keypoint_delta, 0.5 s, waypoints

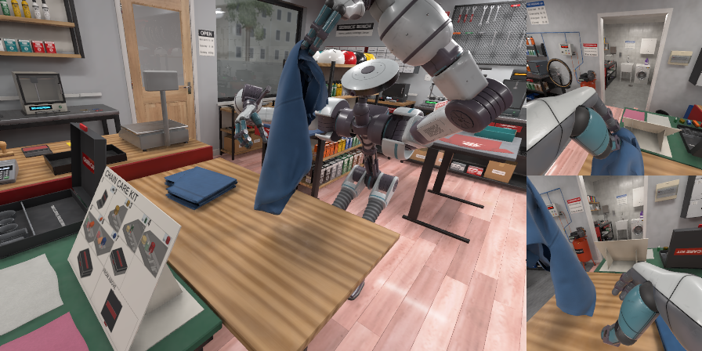R -13 299 1055, 45 77 -44, -70 -1 -72, 68, tips 21 14 153, 30 103 155, 6 103 155. L 120 -43 777, -57 82 2, 21 12 97, 0, tips 20 -41 153, 31 -60 154, 6 -58 153. Base. Camera 572, 2 39 92, 100 -5 0

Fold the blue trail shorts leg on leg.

R498509497512491495506491489t500500500i500500500m500500500 L498515506496498478504500477t504472490i498520491m501507496 B500500500
